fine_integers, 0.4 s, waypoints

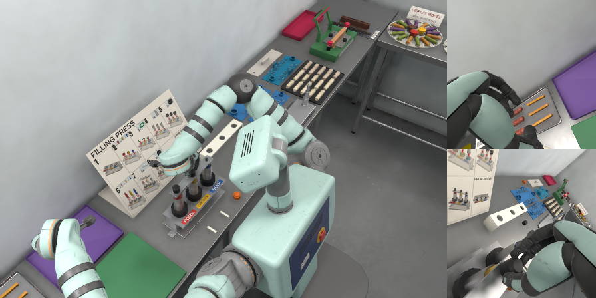R 407 -24 229, 1 -4 -100, 23 -97 4, 20, tips 13 23 104, 20 55 105, 5 56 105. L 452 440 334, 0 0 -100, -97 -26 0, 21, tips 14 -16 90, 14 -62 92, 5 -37 63. Base. Camera -123 524 1181, 39 -54 -75, -81 -59 0
40731,-2389,22924,30836,3521,112,1951,1279,2306,10416,2027,5479,10535,469,5555,10515,45226,43970,33391,-24935,19104,-28,2084,1386,-1611,9025,1376,-6229,9176,485,-3679,6258,0,0,0

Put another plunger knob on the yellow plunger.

40648,-2388,24696,30832,3542,116,2637,1276,2017,10418,2054,5879,10537,469,5847,10518,45175,43958,33418,-24925,19097,-36,2059,1383,-1633,9110,1379,-6234,9172,486,-3680,6269,15,11,0
